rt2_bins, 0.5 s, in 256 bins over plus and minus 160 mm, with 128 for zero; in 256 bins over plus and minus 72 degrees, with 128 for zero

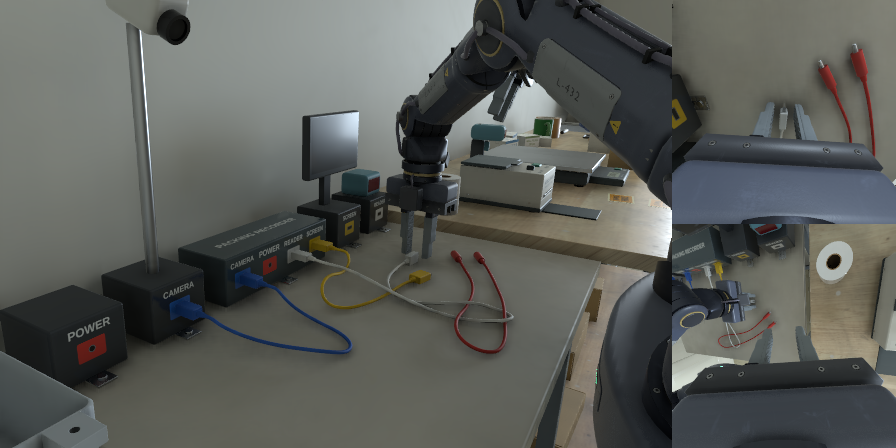R 433 -412 245, 21 33 -92, -1 -94 -34, 33. L 491 -204 23, 0 0 -100, -100 9 0, 28. Base. Camera 163 616 322, 49 -82 -29, -85 -52 2

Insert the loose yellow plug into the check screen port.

0 128 128 128 128 128 128 179 128 128 123 127 129 128 255 128 128 128
